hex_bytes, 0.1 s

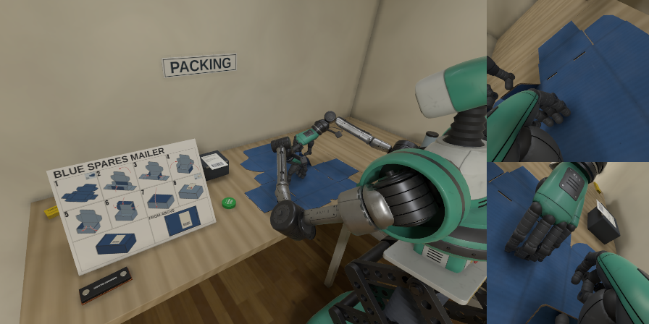R 284 600 1046, -15 99 9, -91 -10 -39, 27, tips 18 18 106, 16 77 107, 6 44 74, -10 41 66, -21 39 60. L 245 639 913, -1 100 1, -79 0 -62, 69, tips 15 -6 124, 21 -91 125, 4 -88 124, -12 -91 122, -28 -92 108. Base. Camera 1456, 2 52 85, 100 -3 0

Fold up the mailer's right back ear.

8268538988117ED7FBB347FA7F28068008008008008008008008008008008008008008008008008008004A980081B7FE8007E8808800800800800800800800800800800800800
